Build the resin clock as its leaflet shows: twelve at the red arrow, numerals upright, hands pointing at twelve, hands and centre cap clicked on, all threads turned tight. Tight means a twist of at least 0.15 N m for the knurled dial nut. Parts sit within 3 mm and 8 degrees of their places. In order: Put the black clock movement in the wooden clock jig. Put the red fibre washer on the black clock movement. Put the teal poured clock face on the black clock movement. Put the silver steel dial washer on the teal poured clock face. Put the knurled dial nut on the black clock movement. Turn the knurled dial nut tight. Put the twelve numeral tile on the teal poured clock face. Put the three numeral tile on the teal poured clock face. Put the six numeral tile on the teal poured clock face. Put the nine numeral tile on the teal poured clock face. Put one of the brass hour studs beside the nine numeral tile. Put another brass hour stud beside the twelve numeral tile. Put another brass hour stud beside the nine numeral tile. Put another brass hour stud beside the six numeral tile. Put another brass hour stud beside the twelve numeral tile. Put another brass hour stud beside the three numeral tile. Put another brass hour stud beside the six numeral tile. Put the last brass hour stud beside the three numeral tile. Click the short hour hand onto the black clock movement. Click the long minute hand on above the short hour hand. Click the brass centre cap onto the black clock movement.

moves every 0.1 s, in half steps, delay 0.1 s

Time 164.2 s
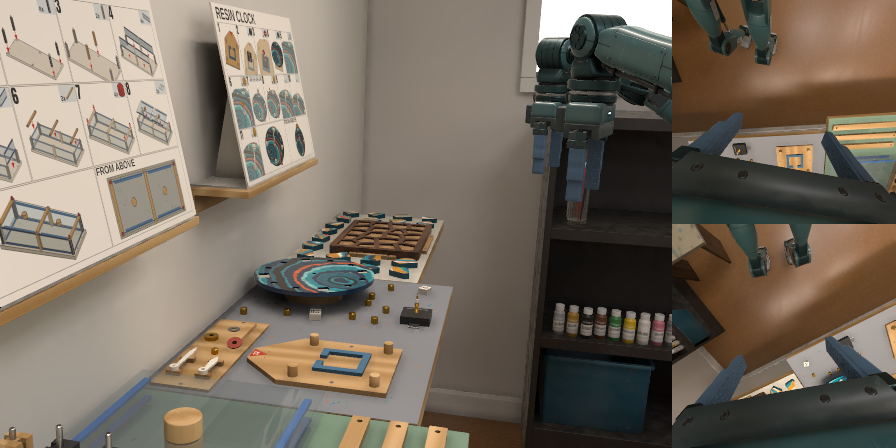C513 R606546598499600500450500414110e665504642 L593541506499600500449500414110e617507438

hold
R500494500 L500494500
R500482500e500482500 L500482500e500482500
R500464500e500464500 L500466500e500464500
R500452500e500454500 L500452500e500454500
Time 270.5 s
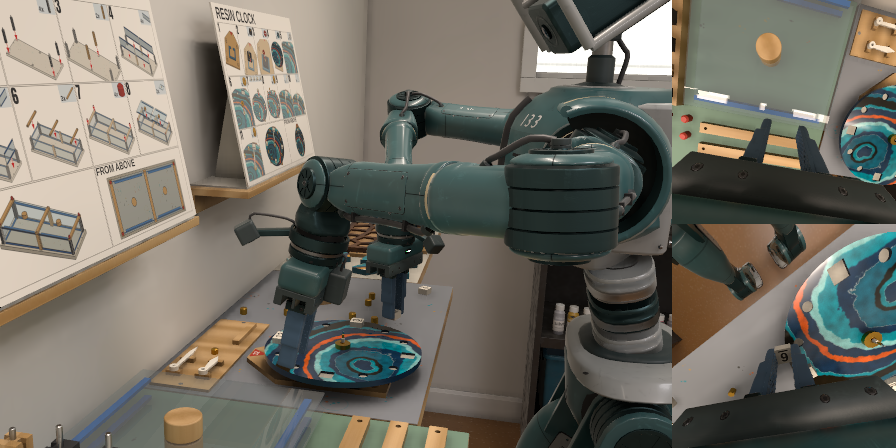C513 R530602534499600500450500414020e536523605 L490583453479598505525500597035e548523391

R518500382499458502500
R517500399498462499500
R510508434498476499500
R503516466498488499500
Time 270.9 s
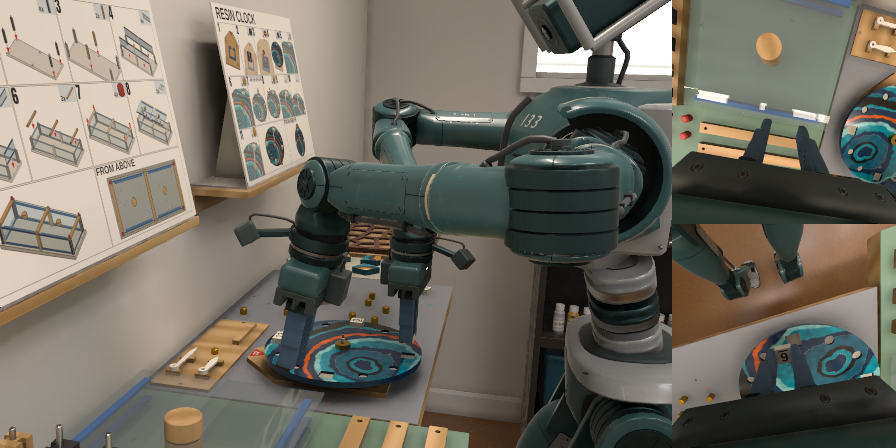C513 R533603513499600500474500403020e530526585 L490583453479598505525500597035e548523391

R501514489
hold
hold
hold
R497504501501500503500
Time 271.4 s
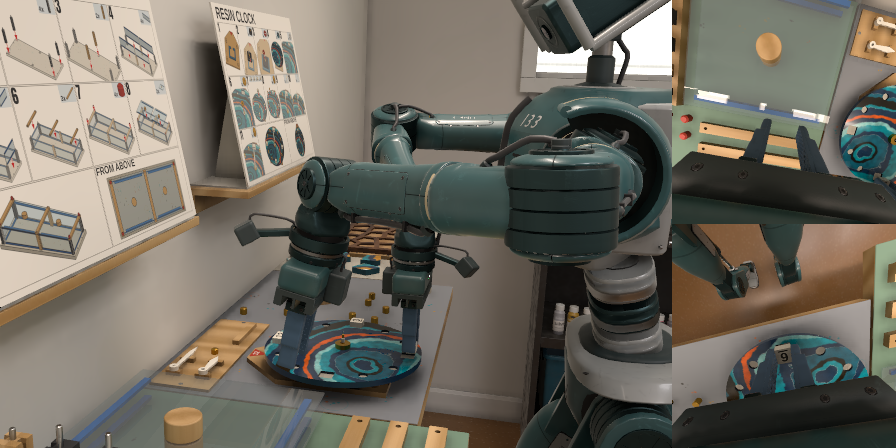C513 R533605512500600499476499403020e530527584 L490583453479598505525500597035e548523391

R495508502501498503500
R496510503
R499512502
R500512500
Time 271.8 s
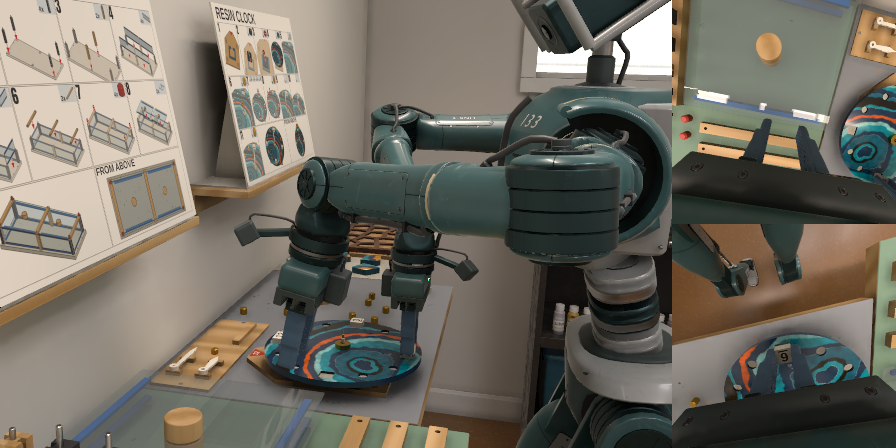C513 R533606512498600500477499403020e530528584 L490583453479598505525500597035e548523391

R500510500
R500506500
hold
hold
R500500500
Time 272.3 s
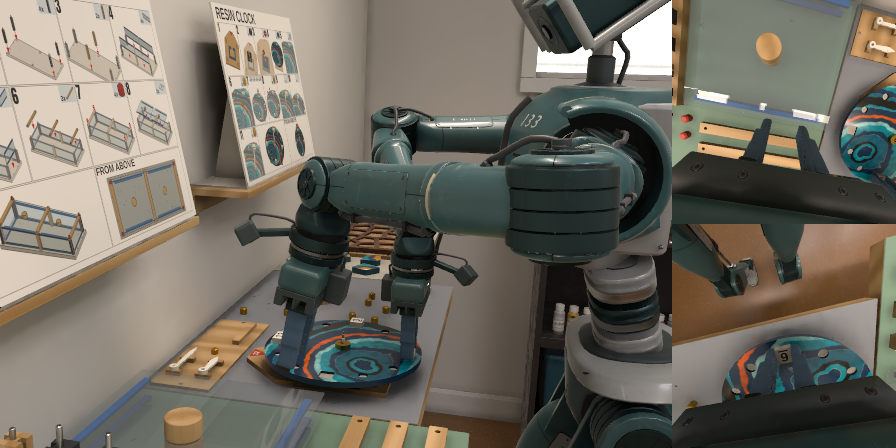C513 R533607512498600500477499403020e530529584 L490583453479598505525500597035e548523391

hold
hold
hold
R500500500500500500512
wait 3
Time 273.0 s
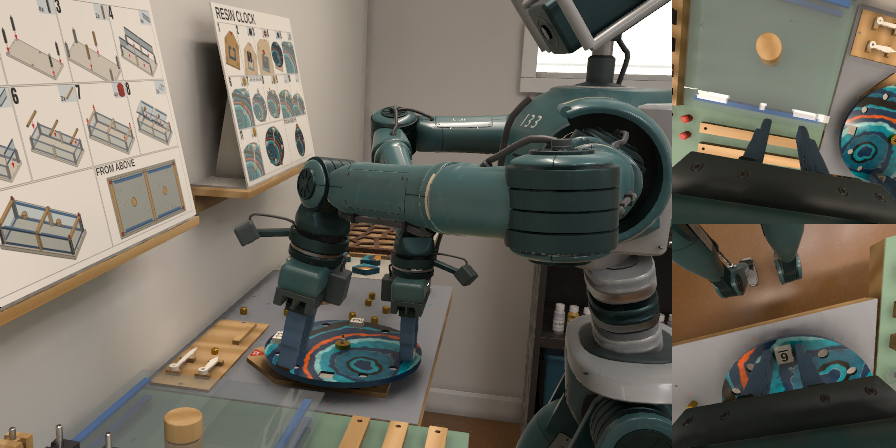C513 R533608512498600500477499403032e530529584 L490583453479598505525500597035e548523391

R500498500
R500488500500502500500
R501472507500504500500
R505454531500508500503
R510446561500512500500
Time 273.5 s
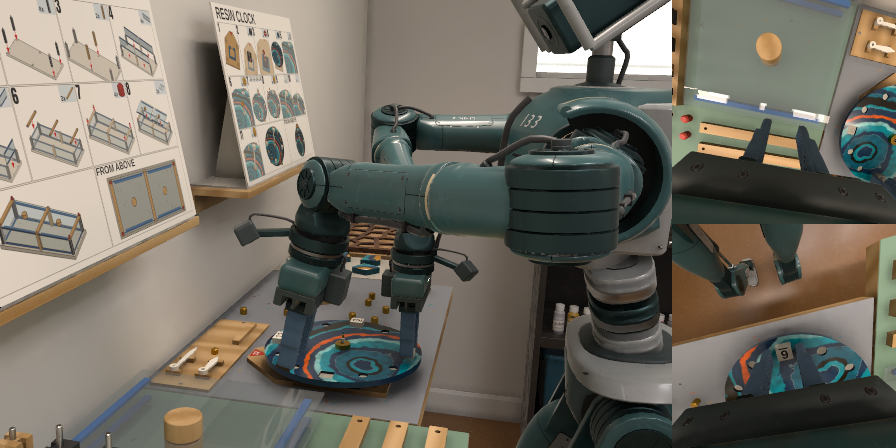C513 R533605513498600500475499403032e530527584 L490583453479598505525500597035e548523391

R517466596501512498500
R522494622501512498500
R523508634500512500500
R525510635500510500500
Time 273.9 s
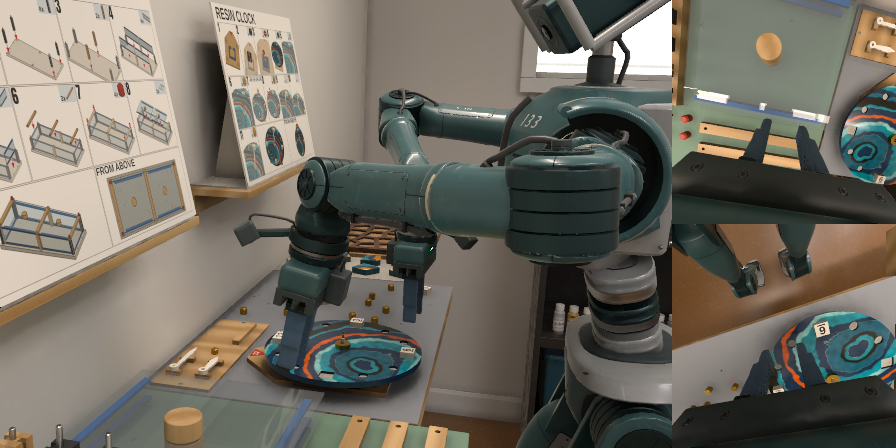C513 R536598531499600500467499406035e536521604 L490583453479598505525500597035e548523391

R525512635501510498500e587494621
R525512635501510498500e603490616
R525510635501510498500
R526510636503510499500
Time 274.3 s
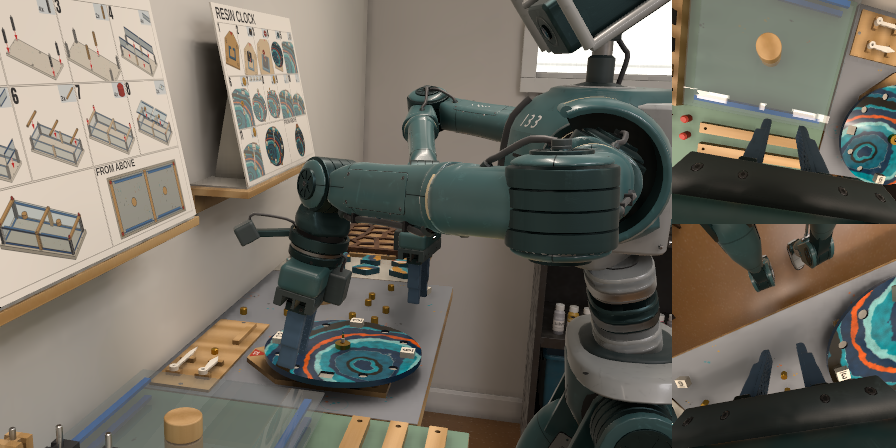C513 R541600560499600499460499408035e554520630 L490583453479598505525500597035e548523391

R525512635503510499500
R524512637501510498500
R524510637500510500500
R523512634502510501500
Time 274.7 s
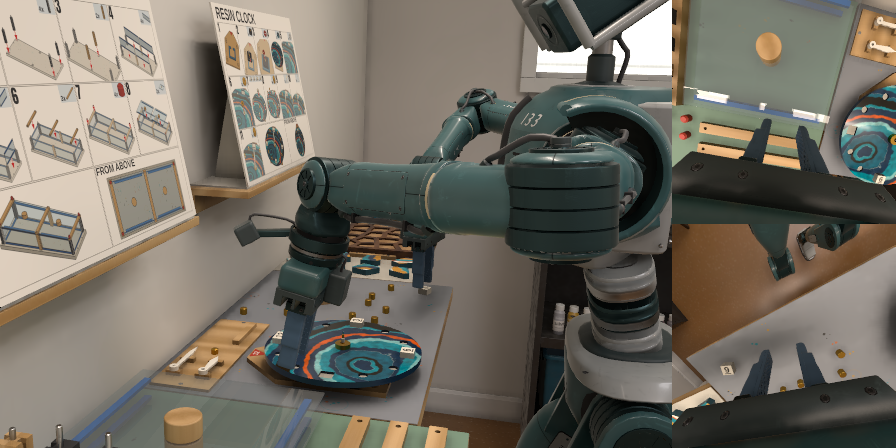C513 R547602592499600499452499412035e595524650 L490583453479598505525500597035e548523391

R521522620503512499500
R518532598503512499500 L498500499
R510538561501510498500
R503534526501508498500
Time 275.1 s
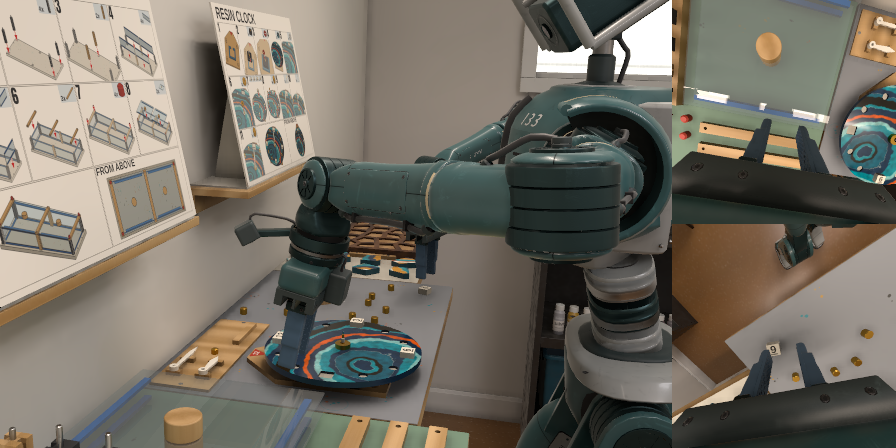C513 R551606613499600500446499416035e613528651 L490583453479598505525500597035e548523391

R501522507
hold
hold
hold
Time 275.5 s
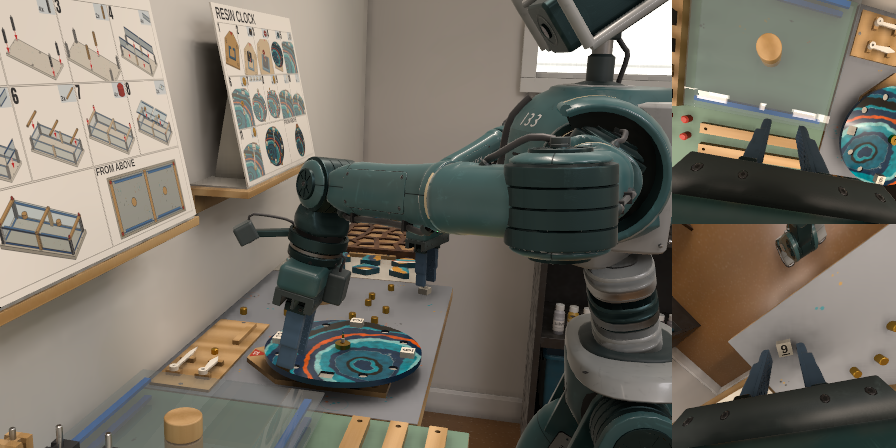C513 R552611616500600500443500418035e613528651 L490583453479598505525500597035e548523391

R497508501
R496516500502502501500
R498522499
R500520500
